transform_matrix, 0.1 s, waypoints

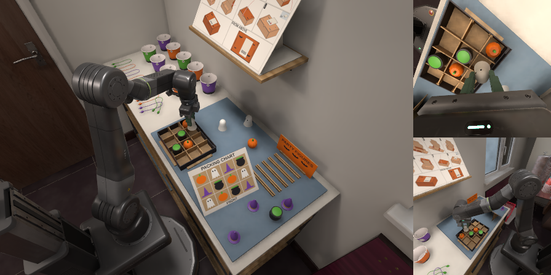R 489 223 116, 0 0 -100, 77 64 0, 32. Base. Camera 184 -447 883, 31 55 -78, 84 -54 -4
matrix: -0.640 0.769 0.001 0.489 0.769 0.640 0.001 0.223 0.000 0.002 -1.000 0.116; gripper: 0.032
base: 0.000 0.000 0.000

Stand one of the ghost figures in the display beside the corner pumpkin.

matrix: -0.697 0.717 0.001 0.489 0.717 0.697 0.001 0.222 0.000 0.001 -1.000 0.107; gripper: 0.027
